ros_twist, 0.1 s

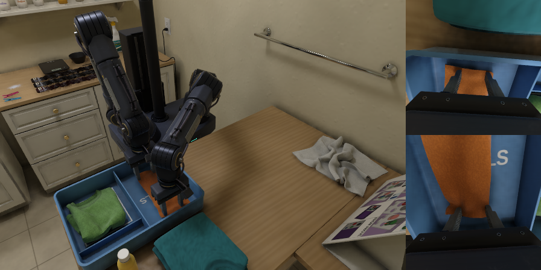R 283 -238 24, 0 1 -100, -1 -100 -1, 51. L 475 -238 24, 0 0 -100, 0 -100 0, 51. Base. Camera 966 -480 733, -64 48 -61, 60 80 0

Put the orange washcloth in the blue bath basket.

right_twist: {linear: {x: 0.005, y: 0.000, z: -0.003}, angular: {x: -0.02, y: -0.05, z: -0.01}}
right_gripper: {position: 0.060}
left_twist: {linear: {x: -0.001, y: -0.006, z: 0.003}, angular: {x: 0.00, y: 0.00, z: 0.00}}
left_gripper: {position: 0.060}
cmd_vel: {linear: {x: 0.000, y: 0.000}, angular: {z: 0.00}}
